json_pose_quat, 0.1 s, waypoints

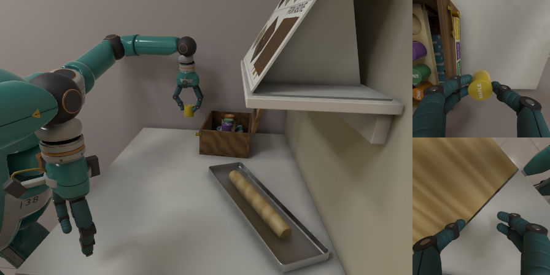R 379 -196 934, 1 0 -100, -76 65 0, 56, tips 0 -37 145, 12 36 147, -12 35 146. L 402 537 958, 0 11 -99, -100 -3 0, 32, tips 0 25 145, 12 -23 146, -12 -25 146. Base. Camera 648 -545 1269, -15 92 -37, 99 16 2
{"right": {"position": [0.379, -0.196, 0.934], "rotation": [0.003, -0.415, 0.910, -0.001], "gripper": 0.056, "thumb": [0.000, -0.037, 0.145], "index": [0.012, 0.036, 0.147], "middle": [-0.012, 0.035, 0.146]}, "left": {"position": [0.402, 0.537, 0.958], "rotation": [0.039, -0.715, 0.697, 0.038], "gripper": 0.032, "thumb": [0.000, 0.025, 0.145], "index": [0.012, -0.023, 0.146], "middle": [-0.012, -0.025, 0.146]}, "base": [0.000, 0.000, 0.000]}

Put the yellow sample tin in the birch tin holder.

{"right": {"position": [0.379, -0.195, 0.934], "rotation": [0.004, -0.417, 0.909, 0.000], "index": [0.012, 0.037, 0.147], "middle": [-0.012, 0.036, 0.146]}, "left": {"position": [0.449, 0.507, 0.967], "rotation": [0.041, -0.726, 0.685, 0.038], "gripper": 0.018, "thumb": [0.000, 0.010, 0.140], "index": [0.012, -0.014, 0.143], "middle": [-0.012, -0.011, 0.142]}}
